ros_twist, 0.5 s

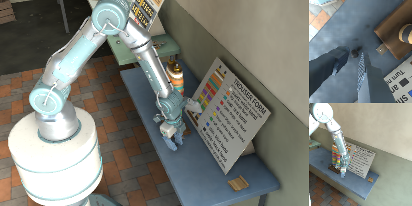R 466 -186 31, 19 9 -98, 89 41 21, 23. Base. Camera -8 -1138 1041, 29 74 -60, 92 -39 -4

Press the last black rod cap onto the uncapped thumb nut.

twist: {linear: {x: 0.004, y: 0.002, z: -0.032}, angular: {x: 0.00, y: 0.00, z: 0.00}}
gripper: {position: 0.023}
cmd_vel: {linear: {x: 0.000, y: 0.000}, angular: {z: 0.000}}
